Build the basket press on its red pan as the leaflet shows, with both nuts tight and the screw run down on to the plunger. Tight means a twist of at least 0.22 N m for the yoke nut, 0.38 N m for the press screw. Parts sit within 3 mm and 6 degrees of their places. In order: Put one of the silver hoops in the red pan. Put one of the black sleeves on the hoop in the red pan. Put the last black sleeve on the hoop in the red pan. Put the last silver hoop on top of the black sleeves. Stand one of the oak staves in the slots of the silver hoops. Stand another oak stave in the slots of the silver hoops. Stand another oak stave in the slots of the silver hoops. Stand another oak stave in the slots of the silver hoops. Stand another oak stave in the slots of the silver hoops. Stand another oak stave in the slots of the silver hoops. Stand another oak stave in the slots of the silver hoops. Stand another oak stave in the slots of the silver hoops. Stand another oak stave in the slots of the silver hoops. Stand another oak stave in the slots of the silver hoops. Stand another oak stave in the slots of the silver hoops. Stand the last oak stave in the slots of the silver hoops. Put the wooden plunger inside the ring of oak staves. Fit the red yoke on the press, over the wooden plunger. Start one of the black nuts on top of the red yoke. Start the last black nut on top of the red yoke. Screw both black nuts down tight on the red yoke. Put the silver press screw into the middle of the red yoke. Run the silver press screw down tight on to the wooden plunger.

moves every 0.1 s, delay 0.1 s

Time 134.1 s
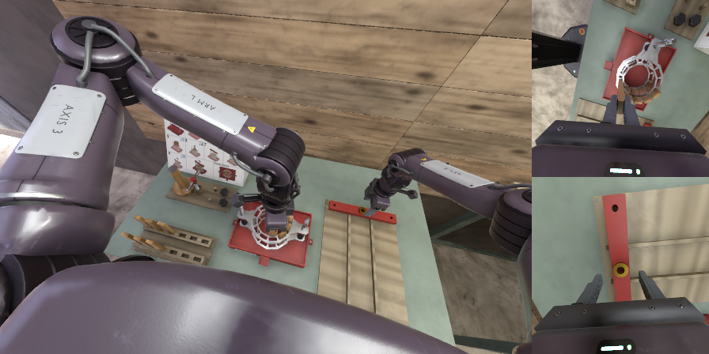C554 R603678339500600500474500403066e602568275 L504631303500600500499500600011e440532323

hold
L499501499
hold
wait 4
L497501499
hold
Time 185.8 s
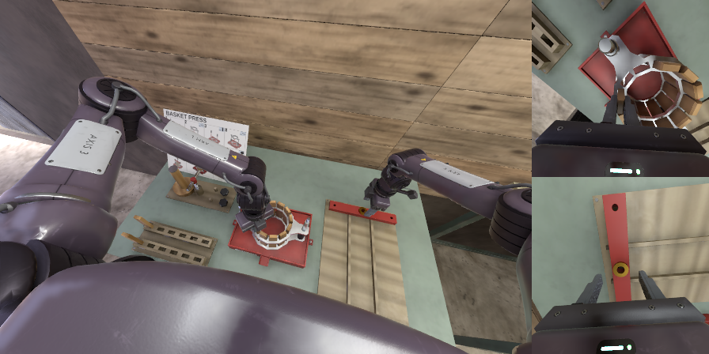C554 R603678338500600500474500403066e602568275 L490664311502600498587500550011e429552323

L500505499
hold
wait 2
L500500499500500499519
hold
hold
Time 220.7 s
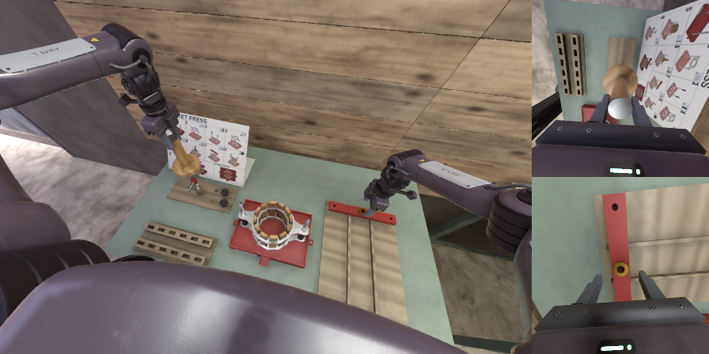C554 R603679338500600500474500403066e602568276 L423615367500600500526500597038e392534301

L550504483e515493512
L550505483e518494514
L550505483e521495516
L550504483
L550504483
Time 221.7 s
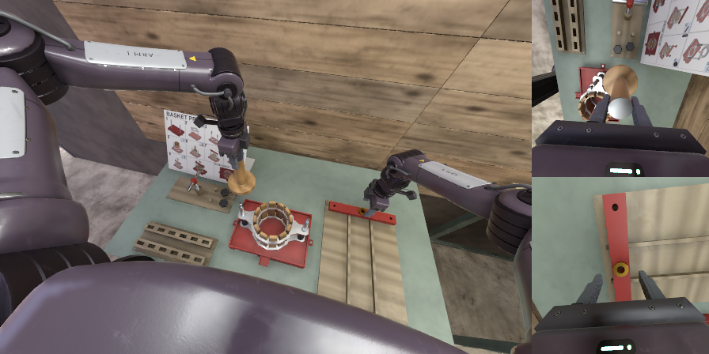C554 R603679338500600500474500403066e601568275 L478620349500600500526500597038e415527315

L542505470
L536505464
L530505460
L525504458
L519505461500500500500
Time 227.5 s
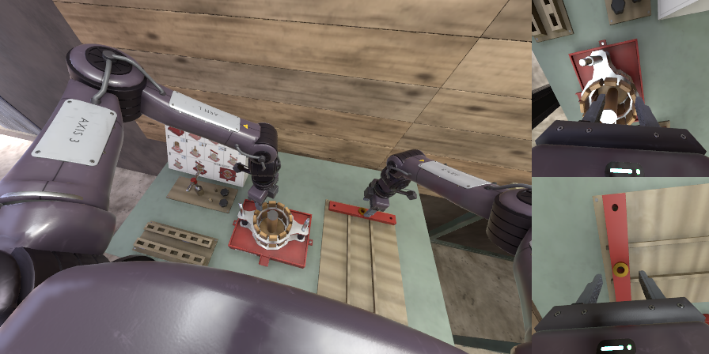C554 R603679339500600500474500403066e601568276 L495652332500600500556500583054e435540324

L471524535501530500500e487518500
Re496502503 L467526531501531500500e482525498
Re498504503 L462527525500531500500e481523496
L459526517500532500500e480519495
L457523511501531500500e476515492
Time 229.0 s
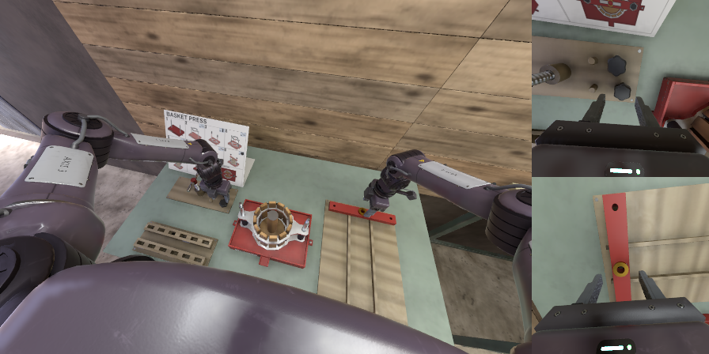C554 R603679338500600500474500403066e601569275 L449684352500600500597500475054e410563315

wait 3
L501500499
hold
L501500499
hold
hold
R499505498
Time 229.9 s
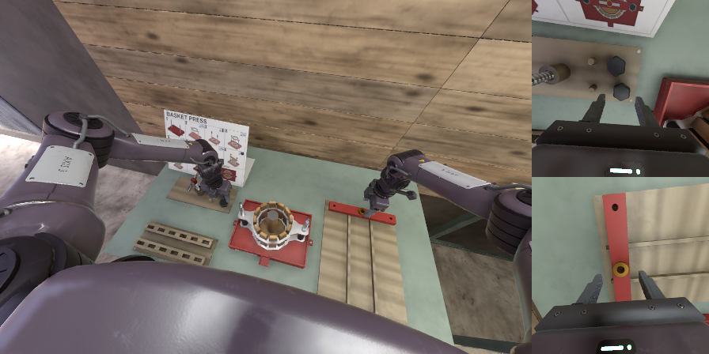C554 R603679338500600500474500403066e601569275 L449684352500600500597500475054e410563315

R499510498
R499518498
R499524498
R499525498
R500521499
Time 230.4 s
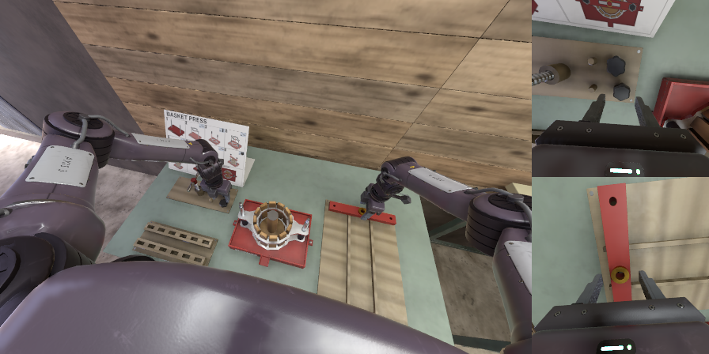C554 R603688338499600500474500403066e597574277 L449684352500600500597500475054e410563315

R500515499
R500509498
R500504498
L500500499
hold
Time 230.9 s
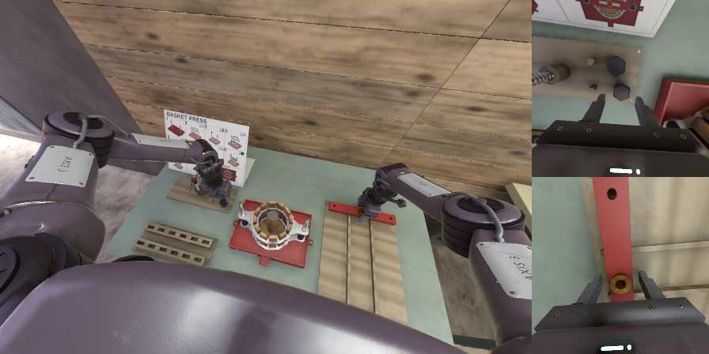C554 R603694338500600500474500403066e591580278 L449684352500600500597500475054e410563315

hold
hold
hold
R499499497
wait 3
R500500498500500500460
R500500498500500500460
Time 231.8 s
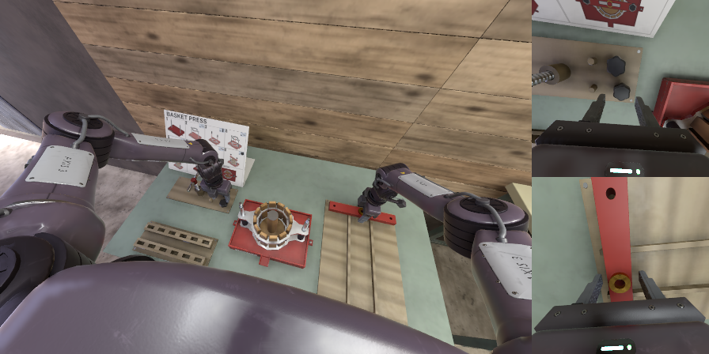C554 R603694338500600500474500403066e592579278 L449684352500600500597500475054e410563315

R500500498500500500460
hold
R499500498500500500460
R499500498500500500460
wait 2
R499497498
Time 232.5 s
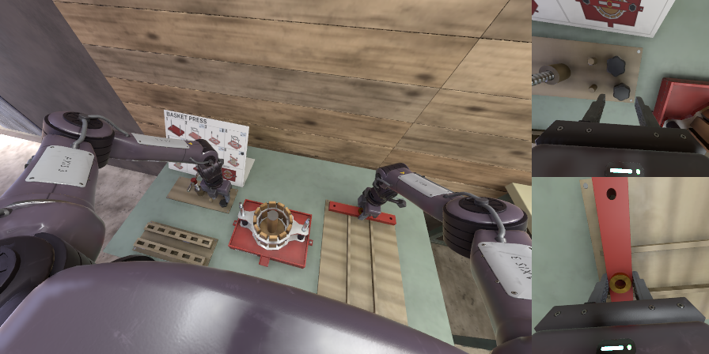C554 R603694338500600500474500403040e591579278 L449684352500600500597500475054e410563315

R499491498
R496481498
R490470497
R478464496
R466464496
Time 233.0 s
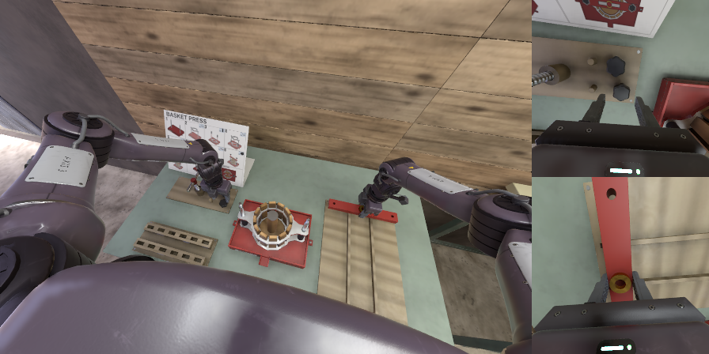C554 R599685337500600500474500403040e598574276 L449684352500600500597500475054e409563315

R457469495
R455473495e500486505
R455474495e496487508
R454474495e493489510
R454475494
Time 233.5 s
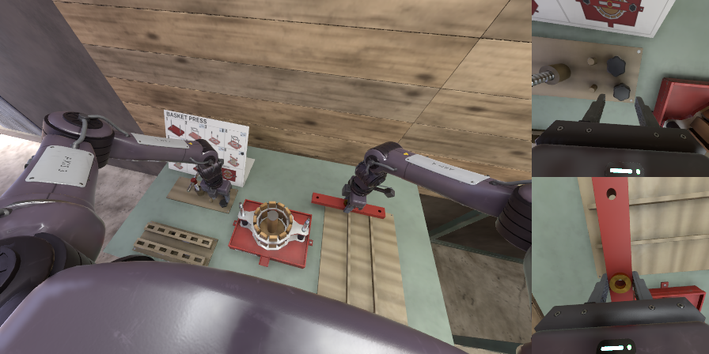C554 R576669335500600500474500403040e603565275 L449684352500600500597500475054e410563315

R455475495
R455474495
R455474495
R454475495e480490516
R455475495e477482518
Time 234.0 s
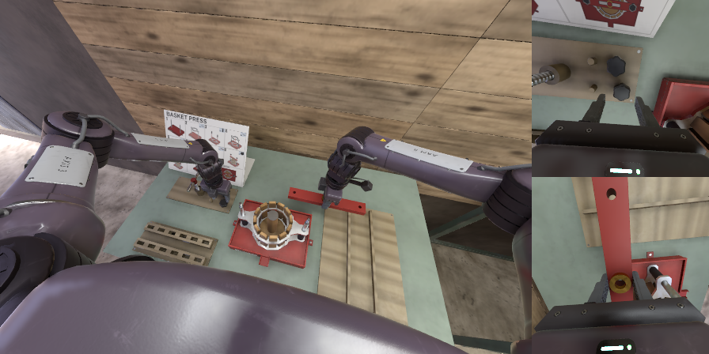C554 R551655333500600500474500403040e597560281 L449684352500600500597500475054e410563315

R455474494e474477519
R455475492e471471517 Le502500501
R454477490e467467516 Le503501501
R455480487e467472513
R457484482e472485509
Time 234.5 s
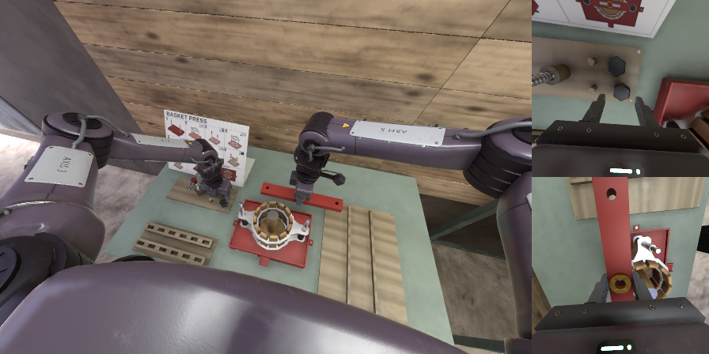C554 R526643330500600500474500403040e583547290 L450684352500600500597500475054e410563315

R460490477e473488507 Le503500502
R466496477e475492506
R473499481e482497504
R482505484e487504503
R491505492
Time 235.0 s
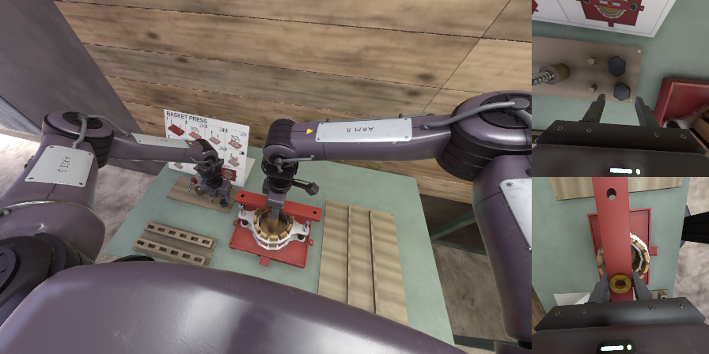C554 R507639320500600500474500403040e570541294 L450684352500600500597500475054e410562315

R498504497
hold
hold
hold
R500499498
hold
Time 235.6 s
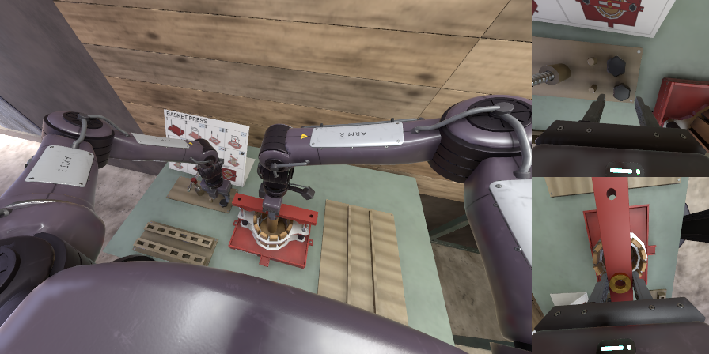C554 R505642318500600500474500403040e569543294 L450684352500600500597500475054e410563315

hold
hold
R501499499
R502499499
R502499499
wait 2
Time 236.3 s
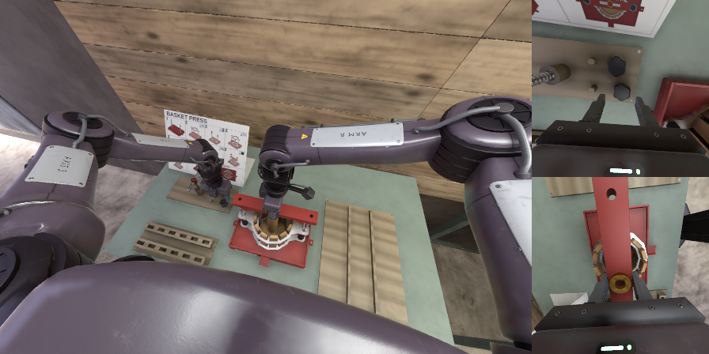C554 R506642319500600500474500403040e569543294 L450684352500600500597500475054e410563315

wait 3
R501500499
R501501499
R500503499
R500504499500499500500
R501504499
R501503499
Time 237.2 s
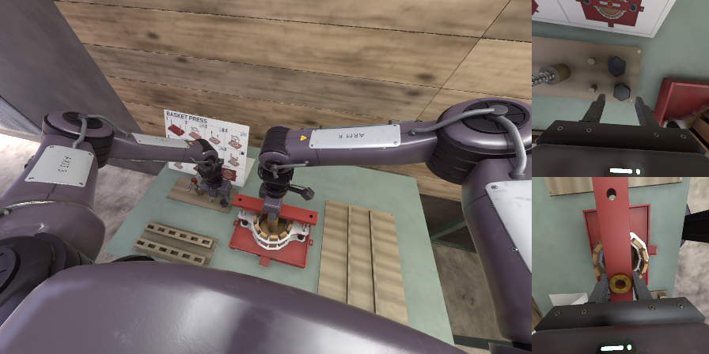C554 R505643319500600500475500403040e568544294 L450684352500600500597500475054e410563315

R501503498
R501504498
R501505499
R501504499500500499500
R501503498
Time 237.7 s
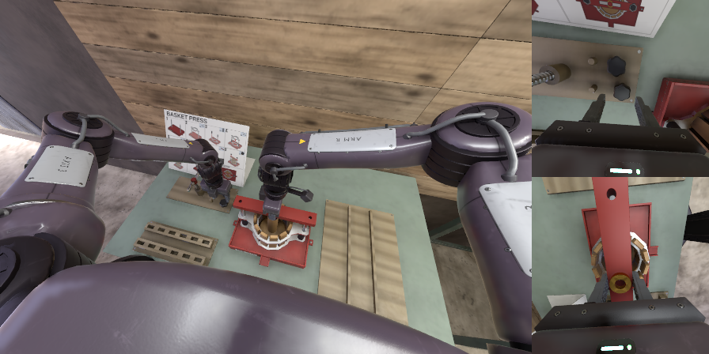C554 R505646319500600500475500403040e568546294 L450684352500600500597500475054e410563315

R501504498
R501504498
R501504498
R501504499
R501504499
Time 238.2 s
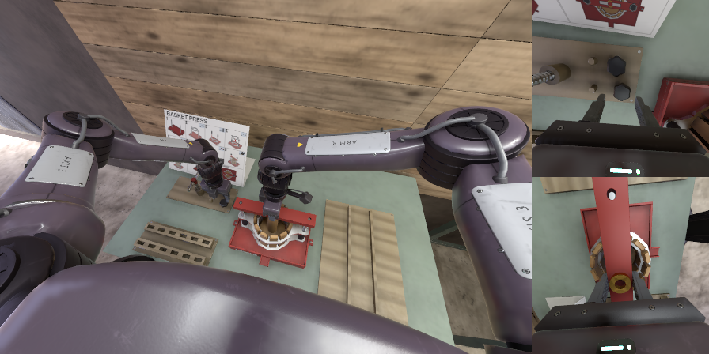C554 R505649319500600500475500403040e567548295 L450684352500600500597500475054e410563315

R501503499
R501503498
R501502498
hold
hold
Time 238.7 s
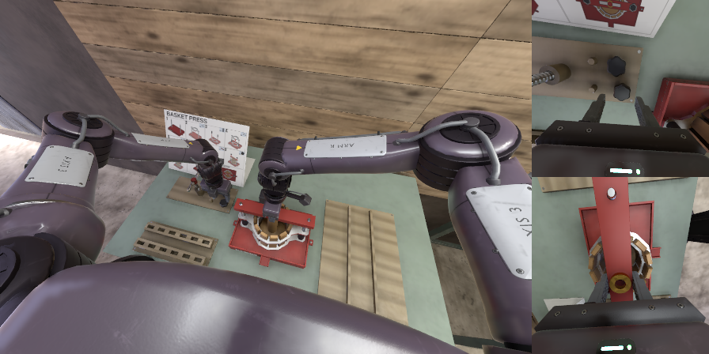C554 R505651319500600500475500403040e567549295 L450684352500600500597500475054e410563315

R501501498500500500520
hold
hold
hold
hold
hold
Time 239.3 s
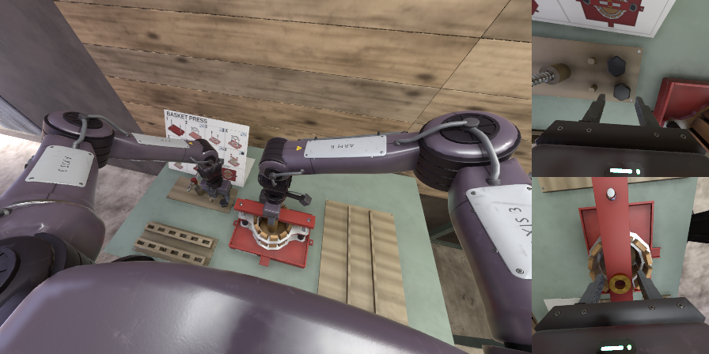C554 R505652319500600500475500403060e567549295 L450684352500600500597500475054e410563315

R501499499
R501494499
R502488499500499500500
R507479497500492500500
R514473495500483500500e513476496
R525478492500471500500e522471492
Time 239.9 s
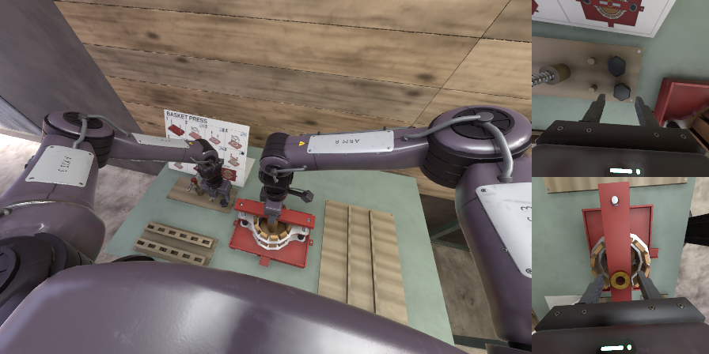C554 R507646319500600500480500402060e569546294 L450684352500600500597500475054e411563315

R534485490500461500500
R538491489500456500500
R539494489500454500500
R539495489500453500500e524479484
R538495489500453500500e523477482
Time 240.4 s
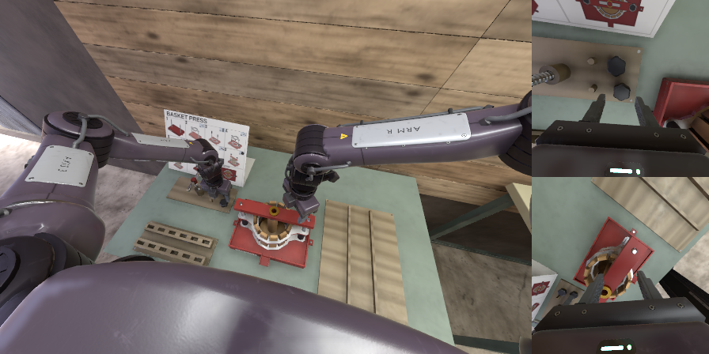C554 R524638314500600500549500413060e583532288 L450684352500600500597500475054e410563315

R538495489500454500500e523479480
R538495489500454500500e522482479
R538495489500453500500e525489478
R539496489500453500500e532500475
R540496489500454500500e533507473
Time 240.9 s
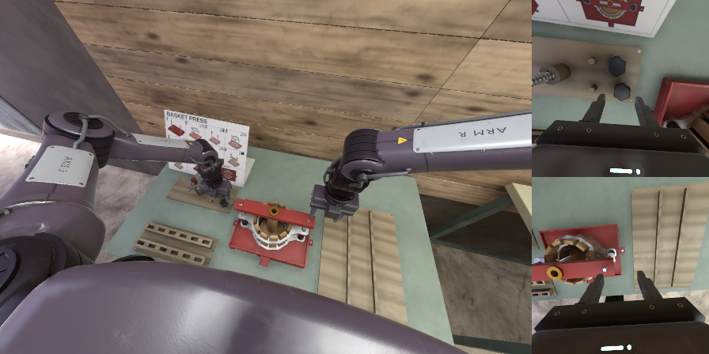C554 R545635309500600501599500484060e597522276 L450684352500600500597500475054e410563315

R539495489500453500500e533511471
R538495489500453499500e531513470
R538496489500453499500e528514469
R538496488500453500500e523508468
R538495489500453500500e520509468
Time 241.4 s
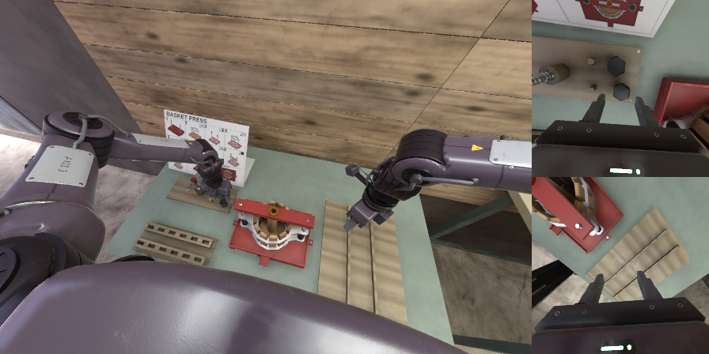C554 R566632303500600501575500566060e615528259 L450684352500600500597500475054e410563315

R536496490500455499500e516509471
R534498490500458499500e511504474
R529500491500464500500e507500479
R522502493500472500500e505501485
R513505496500482499500e503504494
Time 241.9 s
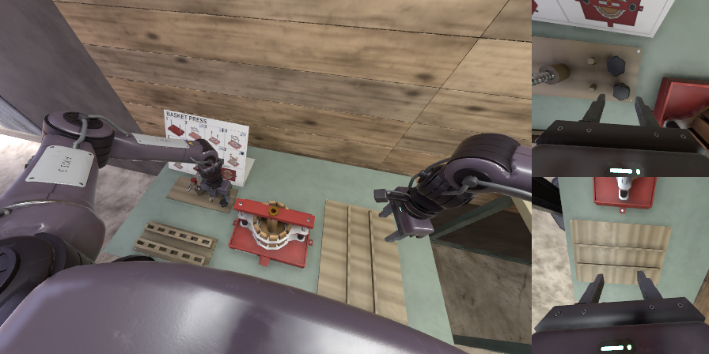C554 R585630298499600500505500600060e623531242 L449684352500600500597500475054e410563315

R506507498500491499500e501506501
R502506499
hold
hold
hold
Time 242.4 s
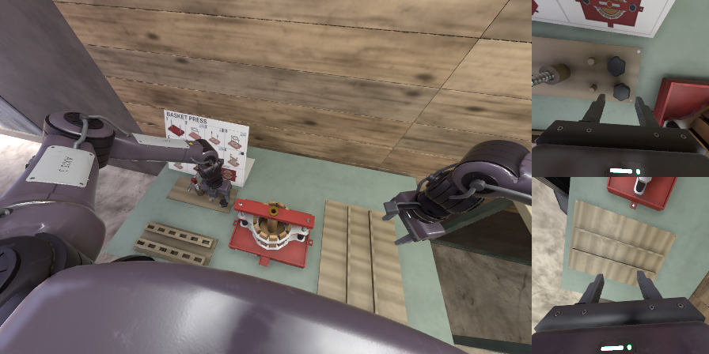C554 R589632297500600500487500599060e625534240 L449684352500600500597500475054e410563315

hold
hold
R499500499
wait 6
L501506499500501500500
L502513499
L501521498
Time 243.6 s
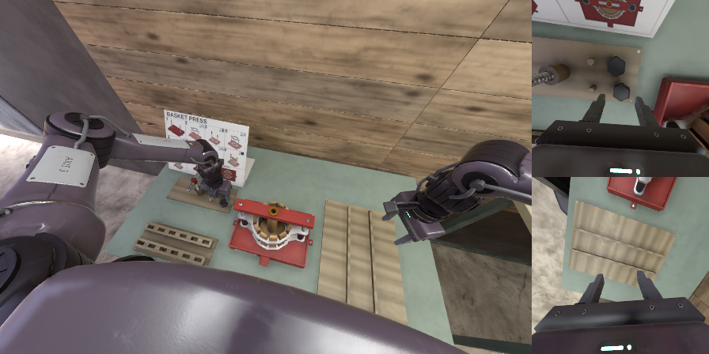C554 R588632297500600500487500599060e625534240 L450685352500600500597500475054e411564315

L500525499
L500520499
L500512499501500500500
L500506499
hold
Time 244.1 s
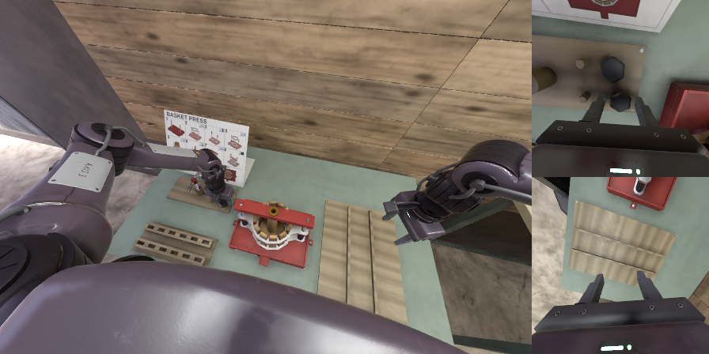C554 R588632297500600500487500599060e625534240 L450695352500600500597500474054e415570316

hold
hold
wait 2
R499501499 L499501500
hold
hold
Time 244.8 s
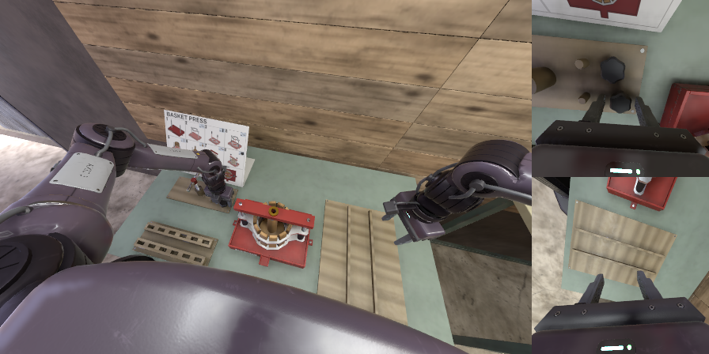C554 R588632297500600500487500599060e625534240 L450696352500600500597500474054e415570316

hold
L499500499500500500460
L499500499500500500460
L500500499500500500460
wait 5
L499501499500500500460
L499501499500500500490
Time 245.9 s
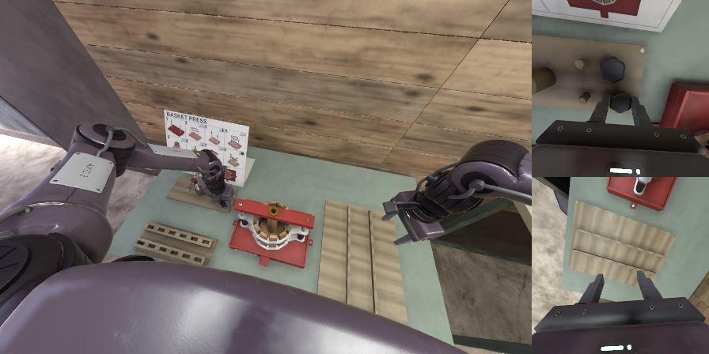C554 R588632297500600500487500599060e625534240 L450696352500600500597500474037e415570316

L499497499500500500490
L500492499500500500490
L502482500500499500500
L504470499500496500500
L510461498500490500500
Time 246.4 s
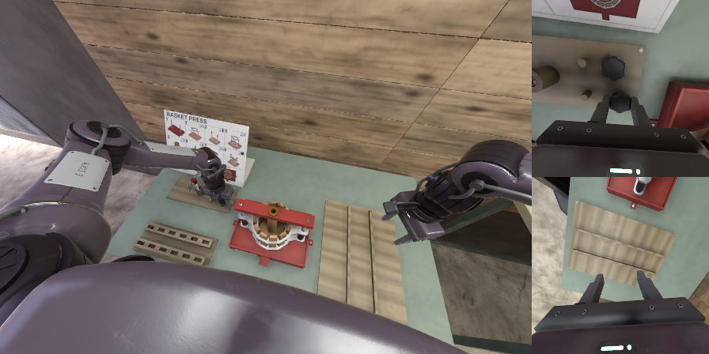C554 R588632297500600500487500599060e625534240 L450691352500600500597500475036e413568316

L519459496500483500500
L528462495500475500500
L536467494500468500500e512492508
L542472494500463500500
L544474494500460500500
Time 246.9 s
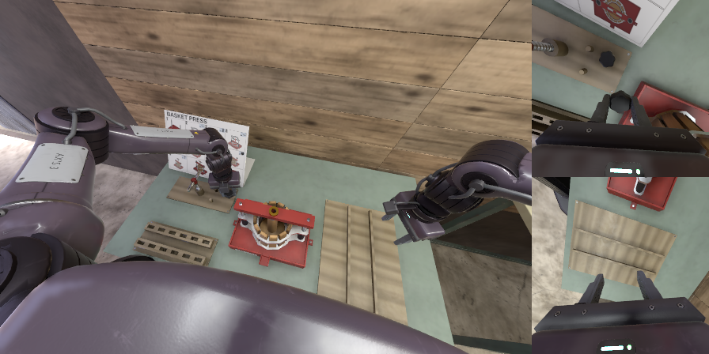C554 R588632297500600500487500599060e625534240 L463671351500600501599500513036e411560316

L545475493499459500500
L545476493500459500500
L545476492500458500500
L544476490500457500500e534490511
L544477487500457500500e537479511
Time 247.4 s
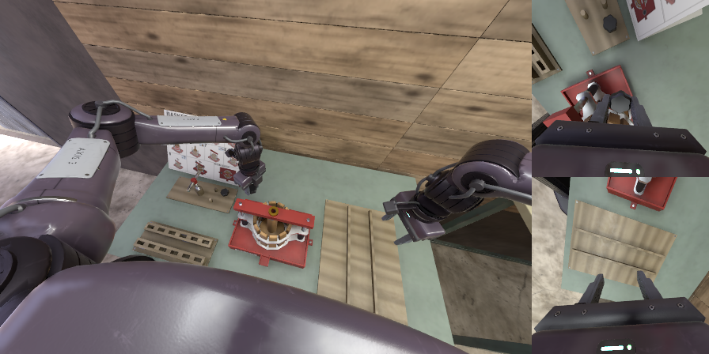C554 R588632297500600500487500599060e624534240 L487656347500600500562500579036e424561321

L543479482500457499500e537477509
L541481475500456499500e535478506
R499500499 L538483469500456500500e536476503
Re499497503 L535486465500457500500e536478501
L533488463500458500500e533482499
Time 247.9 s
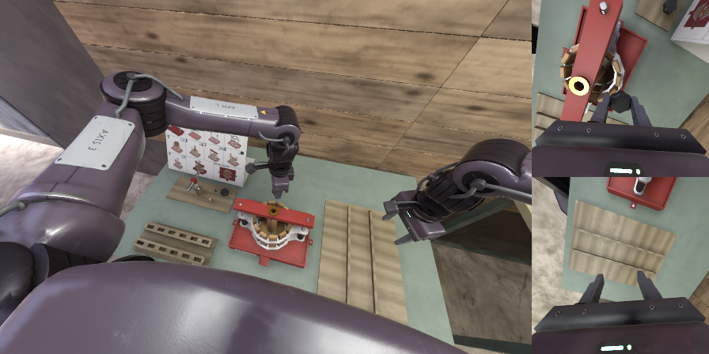C554 R588632297500600500487500599060e624533240 L511645336500600501485499599036e443549325

L531490462500459499500e534487496
L530490464500461499500e532494495
L526493468499465500500e526503496
L521497473499471500500e522504496
L514502481500480499500e519501495
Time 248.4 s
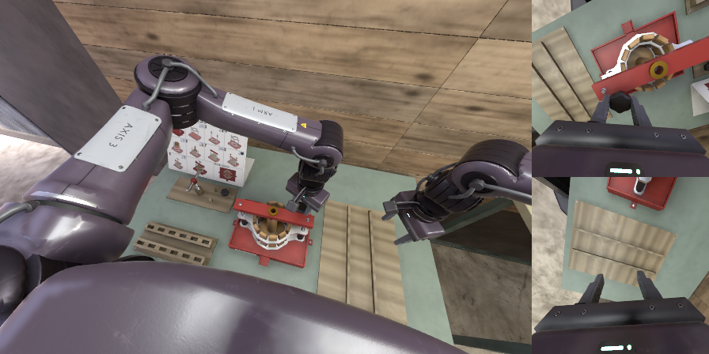C554 R588632298500600500487500599060e624533240 L528639317499600500422499562036e460544324

L507505490500489499500e510498497
L502505496e506498498
L499503499500499500500
hold
hold
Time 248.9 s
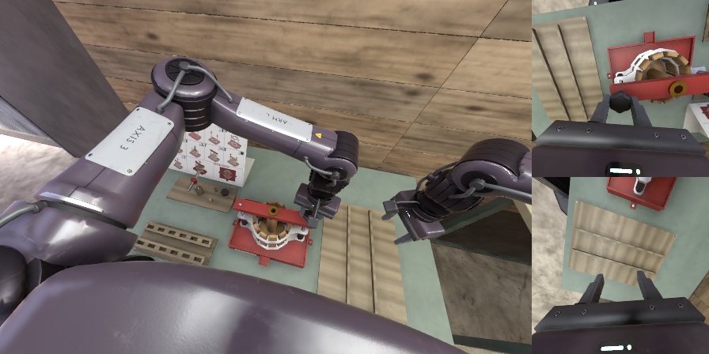C554 R588632298500600500487500599060e624533240 L533640312500600500411500545036e465544322

hold
hold
hold
L498501499
hold
hold
L498500499
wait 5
L500503499
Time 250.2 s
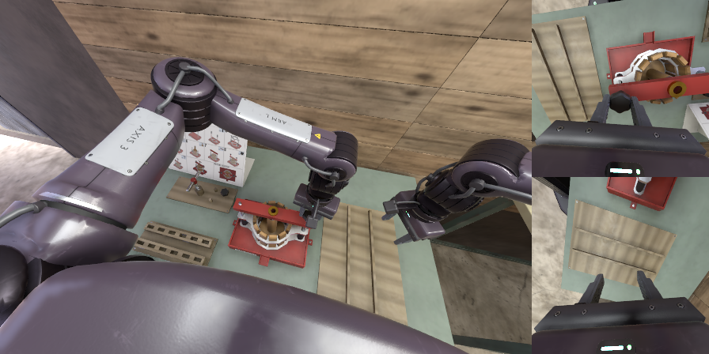C554 R588632298500600500487500599060e624533240 L532640312500600500411500546036e465544322

L501505500
L500506500
L500507499
L499507499
L499505499500504499500
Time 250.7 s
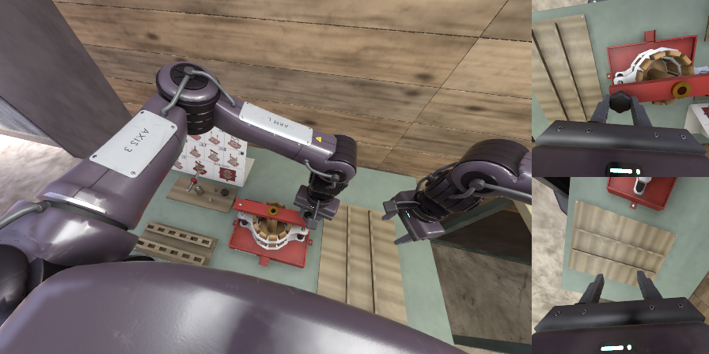C554 R588632298500600500487500599060e624533240 L533643312500600500411500546037e466546322

L499504499501522500500
L499504499500542500500e504487498
L499504499500551500500e506485497
L499504499500553500500e507485496
L499504499500553500500e508484495
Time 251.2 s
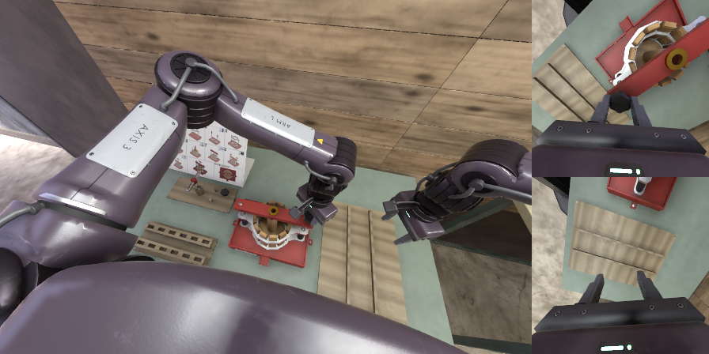C554 R588632298500600500487500599060e624534241 L533643312500600500454500589036e468542322

L499504498500553500500e509484494
L499504498500553500500e508484494
L499504498500553500500e509485493
L499504498500553500500e510485492
L499504498500553500500e511485491
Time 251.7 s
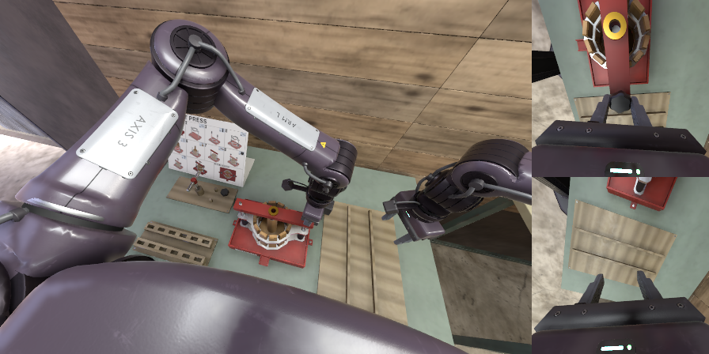C554 R588632298500600500487500599060e624533241 L533643312500600500549500587036e472532319

L499504498500554500500
L499504498500554500500e507494495
L499504498500553500500e505498497
L499504498500553500500e504500498
L499504498500554500500e502503500
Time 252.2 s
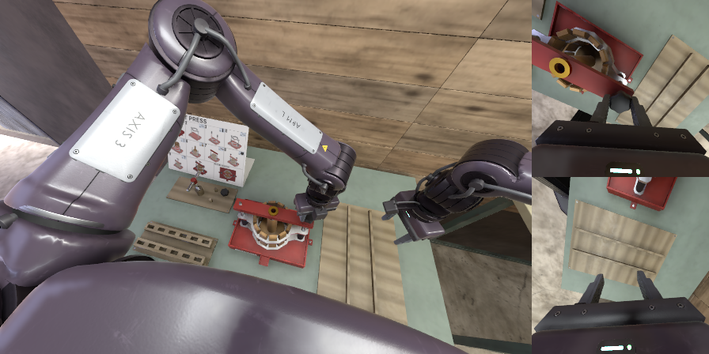C554 R588632298500600500487500599060e624533241 L533643312500600500600500506036e475526315

L499504498500553500500e501505501
L499504498500553500500e503501499
L499504498501553500500e503501499
L499504498501553500500e502502500
L499504498500553501500e502503500
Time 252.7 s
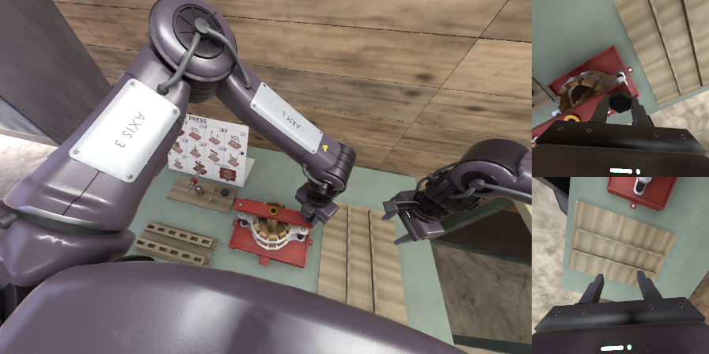C554 R588632298500600500487500599060e624533241 L533643312501600500559500419036e475526315

L499504498501554501500e502503500
L498504498501554500500e502502500
L498504498501553500500e503500499
L498504498501553500500e503501499
L499504498501553500500e501504501
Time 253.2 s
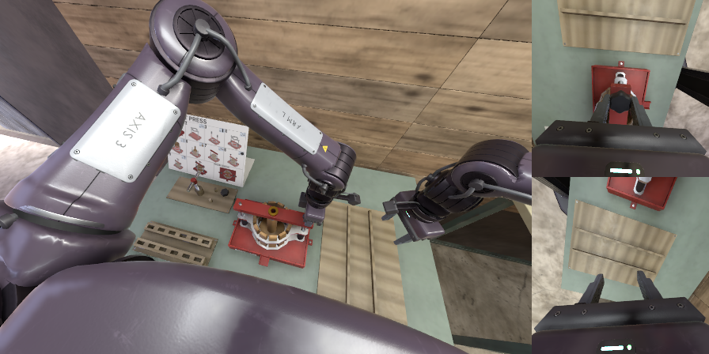C554 R588632298500600500487500599060e624533240 L533644312500600500464500407036e475526315

L499504498501553500500e503502499
L499504499500553500500e504500498
L499504499500550500500e505496496
L499501499501531500500
L499498499501511500500
